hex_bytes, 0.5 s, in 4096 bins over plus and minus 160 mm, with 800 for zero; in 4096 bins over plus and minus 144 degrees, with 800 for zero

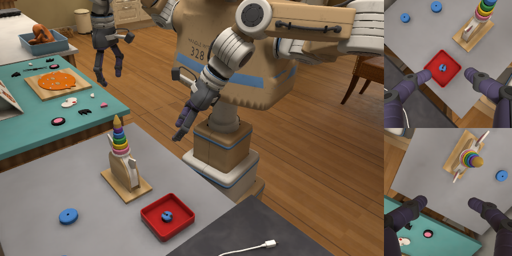R -234 352 806, 0 100 0, -34 0 -94, 55, tips 0 -36 146, 0 35 146. L -29 397 599, -49 87 5, 8 -1 100, 43, tips 0 30 146, 0 -30 146. Base. Camera 704, 1 55 84, 100 -1 0

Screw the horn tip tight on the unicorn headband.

7DF7C37D78008008009008008008008008008007FD7F9801800800800A7D800800800800800800800800800
